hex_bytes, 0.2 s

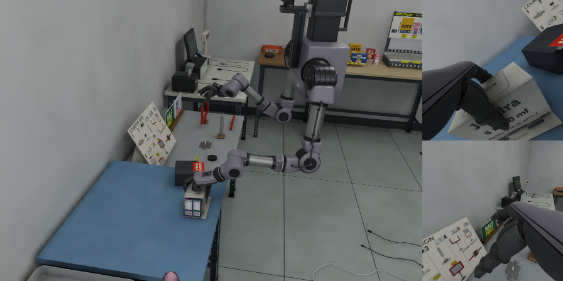R -28 765 1938, -70 71 9, -10 -23 97, 96, tips 15 -12 123, 26 105 124, 5 106 125, -16 106 122, -40 102 103. L -35 965 1340, -31 95 5, 94 31 -15, 83, tips 15 3 125, 25 -100 126, 5 -90 125, -12 -43 56, -28 -40 50. Base. Camera 1865, 1 47 88, 100 -3 0

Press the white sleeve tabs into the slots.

80080080080080080000080080080080080080080080080080080080080080080080980480F850806803470800800800800800800800800800800800800800800800800800800
